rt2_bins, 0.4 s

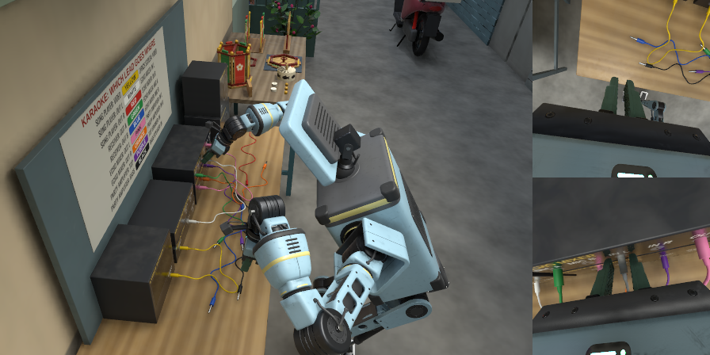R 668 -343 924, 62 1 -78, 1 -100 0, 26. L 406 326 1058, 23 0 -97, 1 -100 0, 12. Base. Camera 312 1085 1934, 5 -80 -60, -99 -10 4

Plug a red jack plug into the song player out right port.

0 116 127 141 129 128 129 196 128 128 128 128 128 128 228 128 128 128
